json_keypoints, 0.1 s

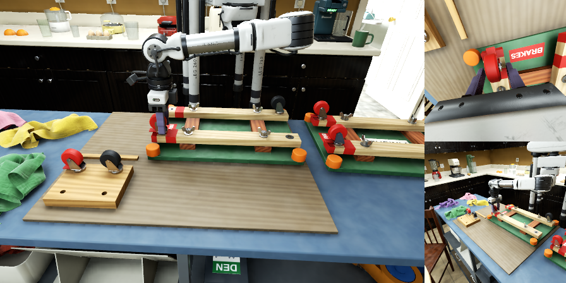R 555 -319 893, 0 -1 -100, -97 25 0, 46. Base. Camera 1240 -328 1263, -82 19 -54, 22 98 2
{"arm": {"points": [555.1, -317.9, 1012.6, 586.8, -327.3, 892.6, 522.5, -310.4, 892.7]}, "base": [0.0, 0.0, 0.000]}

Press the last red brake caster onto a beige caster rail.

{"arm": {"points": [555.0, -318.0, 1012.2, 586.7, -327.0, 892.1, 522.4, -310.2, 892.3]}, "base": [-0.1, -0.1, 0.000]}
